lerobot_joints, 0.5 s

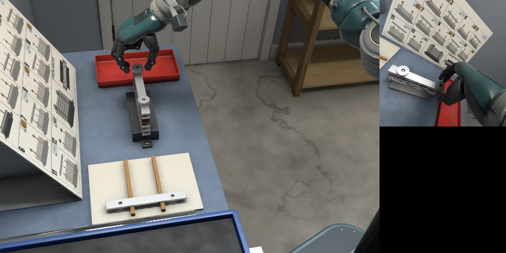R joints 60 104 -56 109 74 -64 43, 425 -527 120, 1 0 -100, 86 -52 1, 32, tips 14 23 124, 24 70 125, 6 71 125, -10 40 66, -21 39 60. Torso joints 554. Camera 825 211 782, -42 -56 -72, -82 57 5
{"j1.pos": 60.4, "j2.pos": 104.3, "j3.pos": -55.9, "j4.pos": 108.7, "j5.pos": 73.6, "j6.pos": -63.7, "j7.pos": 43.2, "grip.pos": 33, "thumb_x.pos": 13.7, "thumb_y.pos": 23.2, "thumb_z.pos": 124.1, "index_x.pos": 23.8, "index_y.pos": 69.9, "index_z.pos": 125.3, "middle_x.pos": 6.1, "middle_y.pos": 70.8, "middle_z.pos": 125.1, "ring_x.pos": -9.9, "ring_y.pos": 40.0, "ring_z.pos": 66.5, "little_x.pos": -20.9, "little_y.pos": 39.0, "little_z.pos": 59.7, "t1.pos": 554.1}

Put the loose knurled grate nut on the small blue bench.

{"j1.pos": 60.4, "j2.pos": 104.2, "j3.pos": -55.8, "j4.pos": 108.7, "j5.pos": 73.6, "j6.pos": -63.9, "j7.pos": 43.1, "grip.pos": 23, "thumb_x.pos": 15.2, "thumb_y.pos": 28.3, "thumb_z.pos": 124.3, "index_x.pos": 23.8, "index_y.pos": 64.9, "index_z.pos": 125.3, "middle_x.pos": 6.1, "middle_y.pos": 65.8, "middle_z.pos": 125.1, "ring_x.pos": -10.0, "ring_y.pos": 40.9, "ring_z.pos": 66.1, "little_x.pos": -20.5, "little_y.pos": 39.0, "little_z.pos": 59.7, "t1.pos": 554.1}
